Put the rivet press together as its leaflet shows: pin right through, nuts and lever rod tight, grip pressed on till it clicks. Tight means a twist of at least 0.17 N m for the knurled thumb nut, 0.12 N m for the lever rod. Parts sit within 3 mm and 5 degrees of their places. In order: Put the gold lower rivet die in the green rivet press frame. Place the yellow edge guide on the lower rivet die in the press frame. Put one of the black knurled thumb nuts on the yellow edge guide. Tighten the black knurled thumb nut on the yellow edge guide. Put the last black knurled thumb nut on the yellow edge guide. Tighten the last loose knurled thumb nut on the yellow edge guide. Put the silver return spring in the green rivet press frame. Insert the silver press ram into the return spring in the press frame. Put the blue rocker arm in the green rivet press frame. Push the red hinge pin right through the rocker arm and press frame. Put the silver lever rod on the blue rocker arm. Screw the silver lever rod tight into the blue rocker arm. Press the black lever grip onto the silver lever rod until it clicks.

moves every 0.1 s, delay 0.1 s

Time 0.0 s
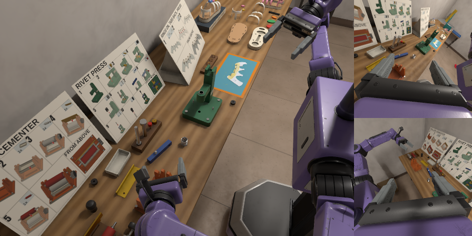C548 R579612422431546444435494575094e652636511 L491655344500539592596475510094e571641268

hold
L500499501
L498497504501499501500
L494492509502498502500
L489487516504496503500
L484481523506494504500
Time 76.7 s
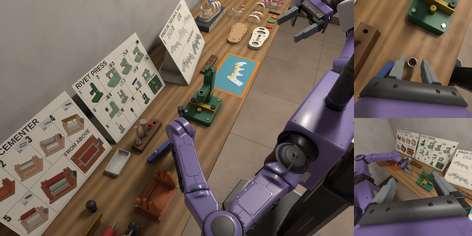C548 R593612449415546476470494595094e695635502 L509710411511584553598500479044e527662301

L502522505
L502522505
L501515504
L501508502
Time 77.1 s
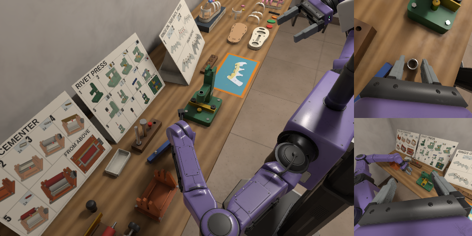C548 R593612449415546476470494595094e695635502 L510717412512584553598500479044e526663303

hold
L500500500500500500472
hold
hold
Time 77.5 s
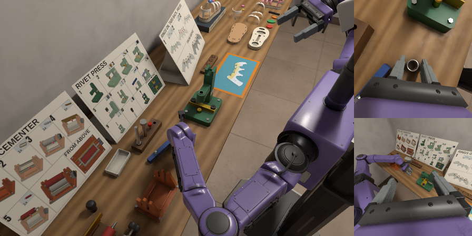C548 R593612449415546476470494595094e695635502 L510718413512584553598500479026e526663303

hold
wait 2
L500486500
L501472502
L505456510
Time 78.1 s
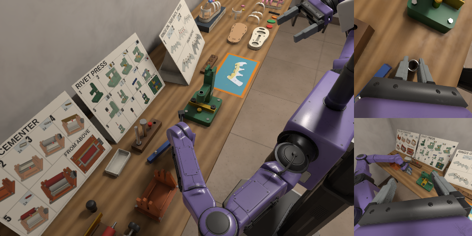C548 R592612449415546476470494595094e695635502 L510716413511584553598500479026e526662303

L510449520
L514446531
L516447538
L519450542
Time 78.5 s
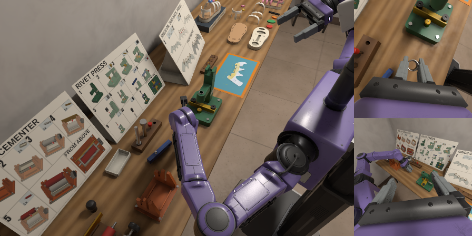C548 R593612449415546476470494595094e695635502 L513699420512584553598500479026e521658310

L520453545e478480542
L522457548e480479546
L523462551e482480552
L523469553
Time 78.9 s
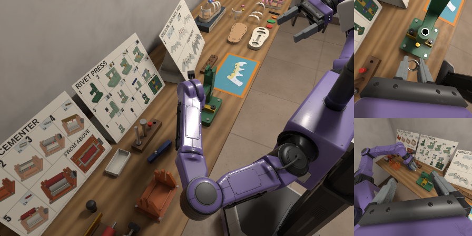C548 R593612449415546476470494595094e695635502 L520683435512584553598500479026e513650326

L522478551
L517496538
L510510523
L504515509
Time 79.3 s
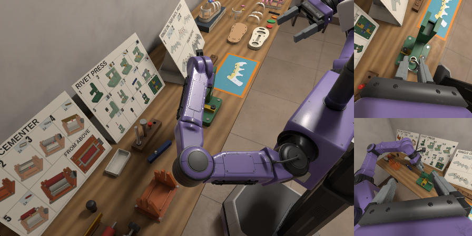C548 R593612449415546476470494595094e695635502 L527676452512584553598500479026e511646341

hold
hold
hold
hold
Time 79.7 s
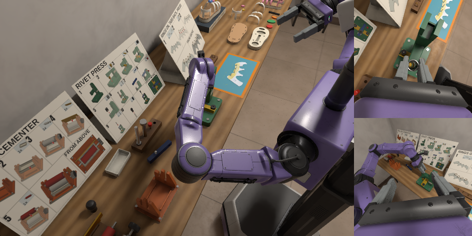C548 R593612449415546476470494595094e695635502 L528680453512584554598500479026e510646341

hold
L499501501
hold
L500503501
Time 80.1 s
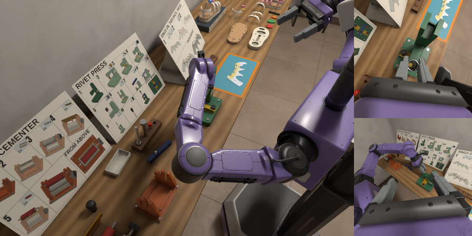C548 R593612449415546476470494595094e695635502 L528680453512584553598500479026e510647341

L500504500
L500505500
L500504500
hold
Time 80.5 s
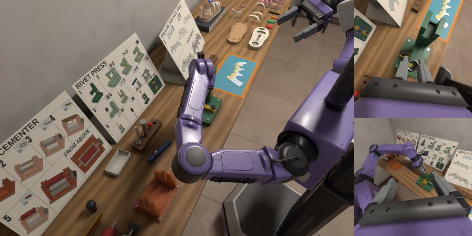C548 R593612449415546476470494595094e695635502 L528681453512584553598500479026e510647341

hold
hold
L500500500500500500516
hold
hold
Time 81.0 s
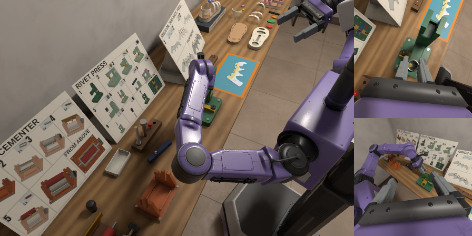C548 R593612449415546476470494595094e695635502 L528682453512584553598500479040e510647341

hold
L500498499
L499490493
L498479486
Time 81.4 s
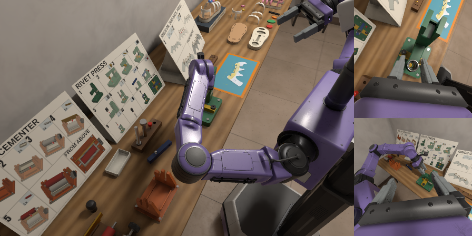C548 R593612449415546476470494595094e695635502 L528681453512584553598500479042e510647341

L496467480
L493462477500498500500
L479469475500488500500
L463483472501477500500
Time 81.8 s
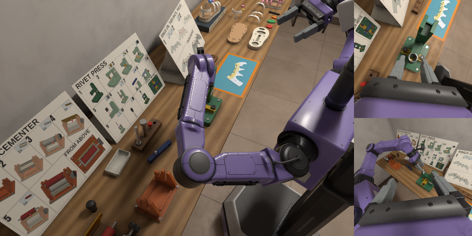C548 R593612449415546476470494595094e695635502 L525669445509584554599500483042e512644335

L450498471501468500500
L445507471501464500500
L444512472501463500500
L444513472501463501500
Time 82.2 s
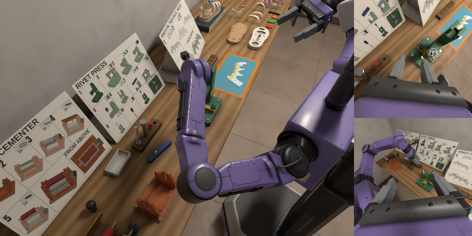C548 R593612448415546476470494595094e695635502 L507670435488583555597499523042e515646324

L444513472501462501500
L444513471501462501500
L444514470501462501500
L444515470501462502500
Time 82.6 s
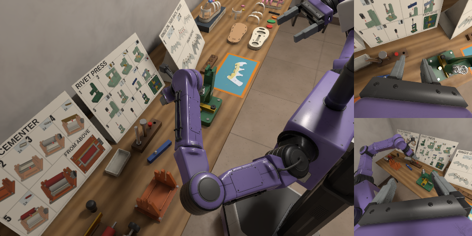C548 R593612449415546476470494595094e695635502 L488675426465582545578499563042e516648320

L446518471500464502500
L451523475500468502500
L463529484500478501500e496509505
L476531494500488501500
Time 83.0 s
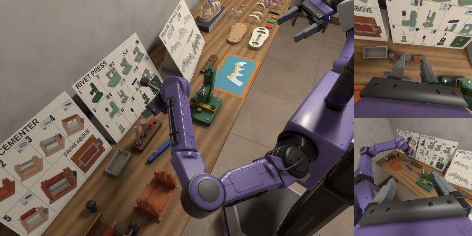C548 R593612449415546476470494595094e695635502 L471682417449581529549499587042e516650320

L489523500
hold
hold
hold
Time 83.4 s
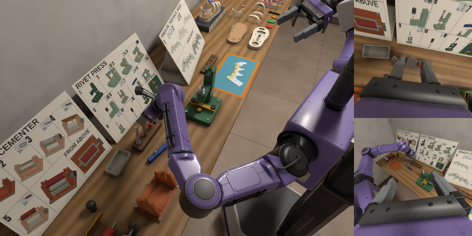C548 R593612449415546476470494595094e695635502 L468688417448581527546500589042e515652321

hold
L498508501
L496515501
L494521502
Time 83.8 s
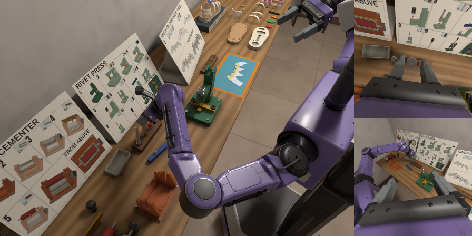C548 R593612449415546476470494595094e695635502 L467690417448581527546500589042e515652321

L494520502
L496514501
hold
L500501500
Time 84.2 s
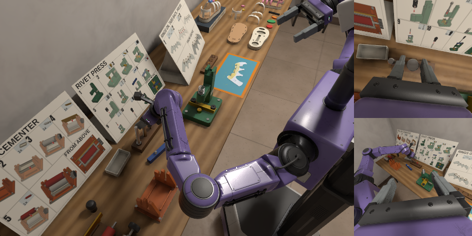C548 R593612449415546476470494595094e695635502 L466695418448581527546500589042e515654321

L501500500500500500476
hold
L500500500
hold
hold
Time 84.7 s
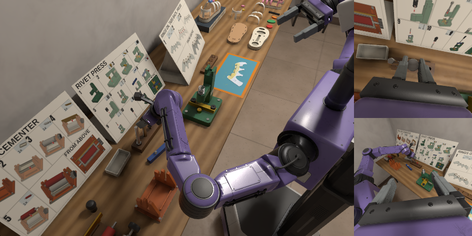C548 R593612449415546476470494595094e695635502 L466695418448581527546500589029e515654321

hold
L500487500
L501473501
L505456503500501501500
L512448506500502501500
L522447513500504501500
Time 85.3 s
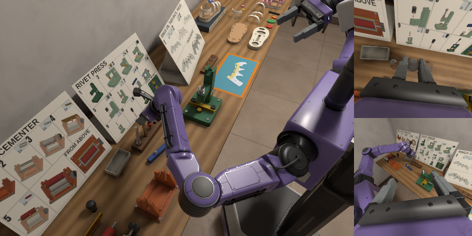C548 R592612449415546476470494595094e695635502 L466686418448581527546500589029e515650322

L532451519500505500500
L540457524500505500500
L545462527500506500500
L548466528500506500500
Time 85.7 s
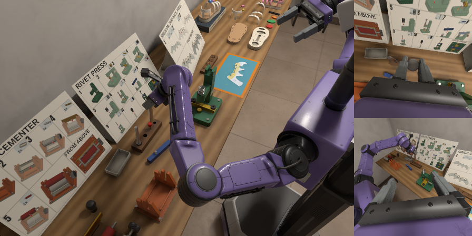C548 R592612449415546476470494595094e695635502 L477669424449581530551500586029e515643327

L549467528500506500500
L549468528500506500500
L549468528500506500500e502478528
L549468529500506500500e503479530
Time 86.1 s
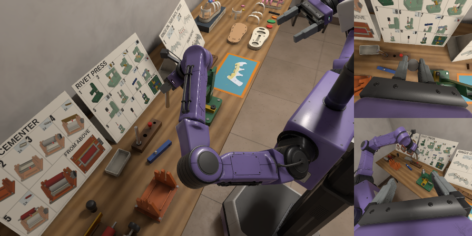C548 R592612449415546476470494595094e695635502 L494658434452581533557500582029e515635336

L549469529500506500500
L550470529500506500500
L550473529501506500500
L549484527501506500500
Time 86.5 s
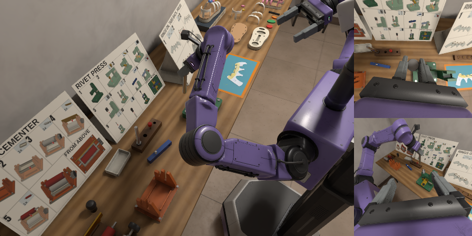C548 R592612449415546476470494595094e695635502 L511648444454581536563501578029e518626347

L543497525501506500500
L530512517
L516520509
L505518502
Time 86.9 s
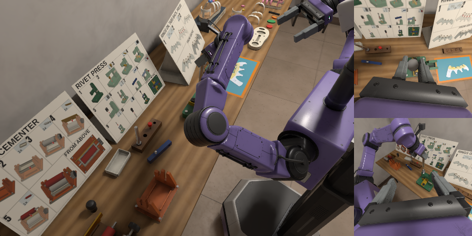C548 R593612449415546476470494595094e695635502 L525647452456581540567500574029e519625355

hold
hold
L501500500
hold
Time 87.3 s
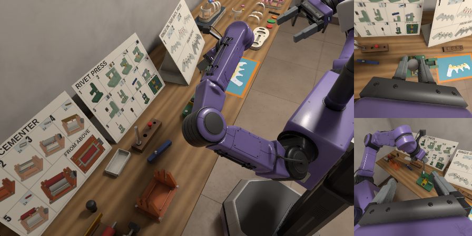C548 R593612449415546476470494595094e695635502 L526651452457581540567500574029e518626355

L500501500
L500506500
L500513500
L500517500499500500500
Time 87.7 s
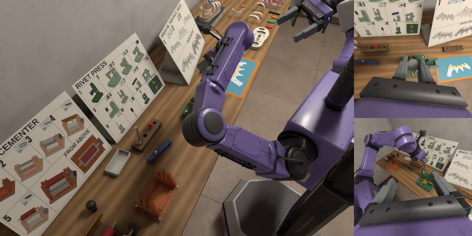C548 R593612449415546476470494595094e695635502 L526652452457581540567500574029e518626355

L500518500
L500512500
hold
hold
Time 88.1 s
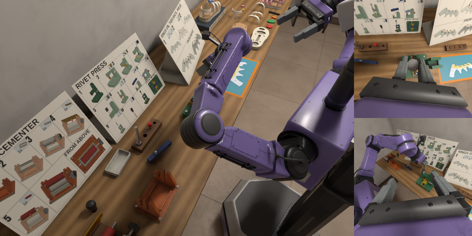C548 R593612449415546476470494595094e695635502 L526658452457581539567500574029e517628355

hold
hold
L500500499501500500500
L501501499
L501502499
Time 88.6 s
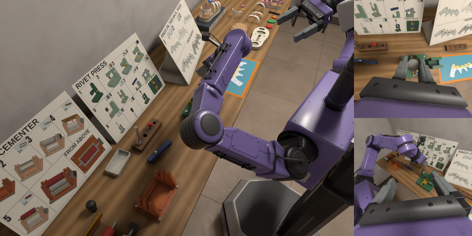C548 R593612449415546476470494595094e695635502 L526658452457581540567500574029e517628355

L500502499
L500503499
L500504500
L500504500
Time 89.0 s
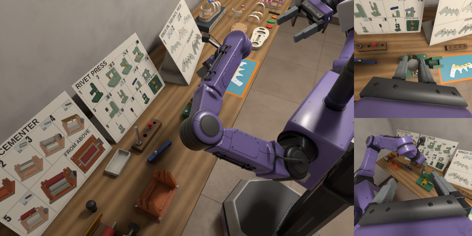C548 R593612449415546476470494595094e695635502 L526659452457581540567500574029e516629354

L500505500
hold
hold
hold
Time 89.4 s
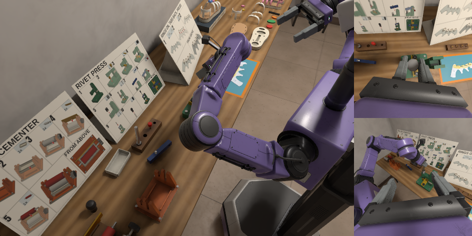C548 R593612449415546476470494595094e695635502 L526661452457581540567500574029e516630354

hold
L501507499
L501516499
L500526499
L500530500
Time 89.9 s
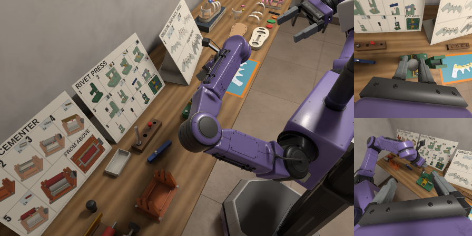C548 R593612449415546476470494595094e695635502 L526665452457581540567500574029e515631354

L500528500
L501523500
L501517500
L501512499
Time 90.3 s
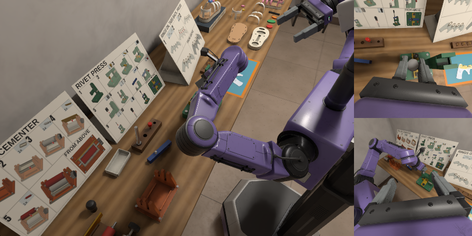C548 R593612449415546476470494595094e695635502 L526674452457581540568500574029e514635355

L500509499
L500509500500500499515
L500506500500500499511
hold
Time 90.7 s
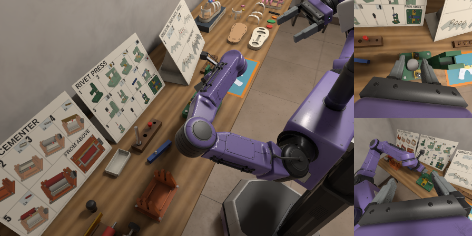C548 R593612449415546476470494595094e695635502 L526677452457581540567499574043e513636355

hold
L501499499
L506490495
L512478489
L517465484
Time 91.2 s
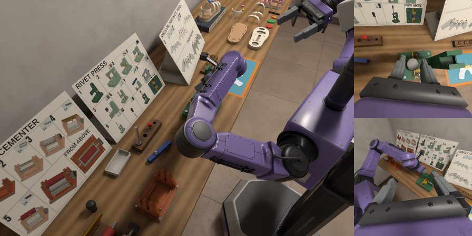C548 R592612449415546476470494595094e695635502 L527676451457581540567499574040e514635354

L516462481499503500500
L500477474496513499500
L482499467493524497500
L466520462490533496500
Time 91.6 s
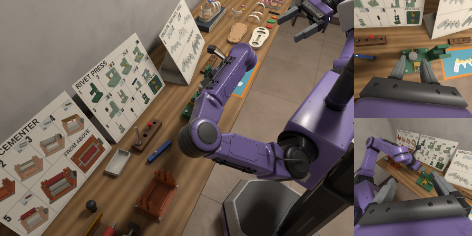C548 R593612449414546476470494595094e695635502 L530666444461582541573501568040e514634344

L460530460488536497494
L459533460488537498500
L460533460487537499500
L460533460487537499500
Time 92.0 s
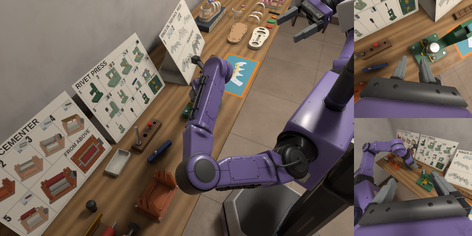C548 R592612448415546476470494595094e695635502 L516675430482589542595505531034e515646325

L459533459487537499500
L458533458488537499500
L457533458488537500500
L458533458487538500500
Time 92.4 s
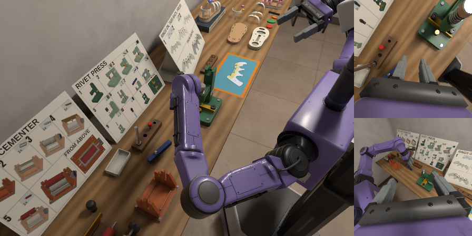C548 R593612449415546476470494595094e695635502 L502687416500595532599505487034e517651317

L458533458487537501500
L459535460488535502500e497506504
L462537464490532503500
L475539476493522503500
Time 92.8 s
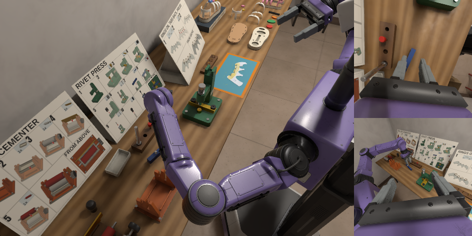C548 R593612449415546476470494595094e695635502 L488699402510598517584501446034e517653317

L488537489496512502500
L497525498
L500512500
L500503500
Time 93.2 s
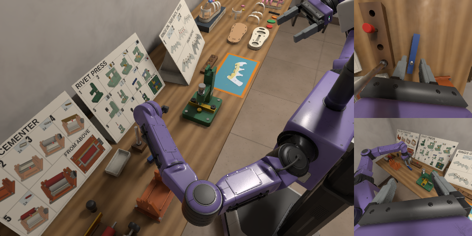C548 R593612449415546476470494595094e695635502 L483710398510599511575499434034e516655318

hold
hold
L500506501
L500512501
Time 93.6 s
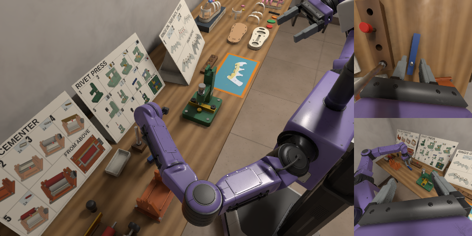C548 R593612449415546476470494595094e695635502 L483711398510599511575500434034e516655318

L501518501
L501521501500500501500
L501521501
L501518501
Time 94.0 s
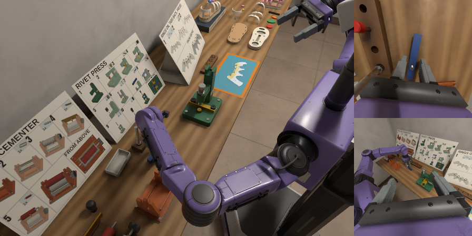C548 R593612449415546476470494595094e695635502 L483717398509599510575500434034e516657318

L501511501
hold
L500501500
L500500500500500500474
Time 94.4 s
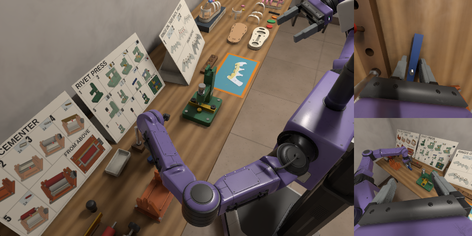C548 R593612449415546476470494595094e695635502 L483720399509599511575500434034e516657318

hold
hold
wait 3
L500488500
L501474502
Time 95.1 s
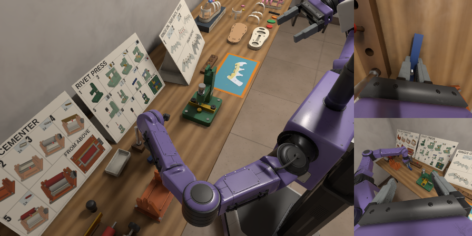C548 R593612449415546476470494595094e695635502 L483720398509599510575500434018e516657318

L506458508500499500500
L513449516500497500500
L520446524500496500500
L523446529500496500500
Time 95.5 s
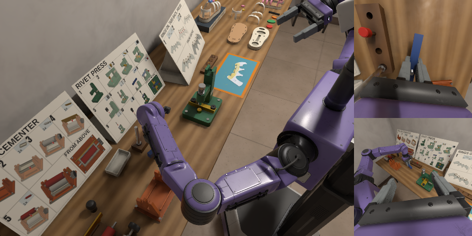C548 R592612449415546476470494595094e695635502 L486707402509599511576500436018e515653320

L525448532500496500500
L526450533500496500500e494482524
L528451534500495500500
L529453535500495500500
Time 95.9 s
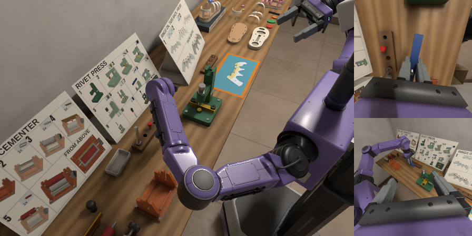C548 R592612449415546476470494595094e695635502 L494689412508599511580500439018e513646328

L530456537500495500500
L531458539500496500500
L533461541500495500500
L534464543501495500500
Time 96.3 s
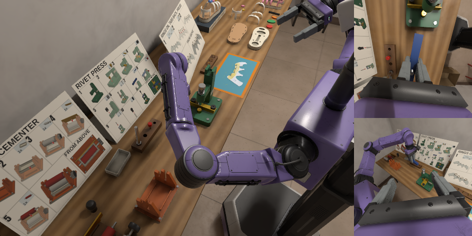C548 R592612449415546476470494595094e695635502 L505674425507599511583500444018e513638340

L536468544501495500500
L537472545501496500500
L538478547500496500500
L538484548500496500500
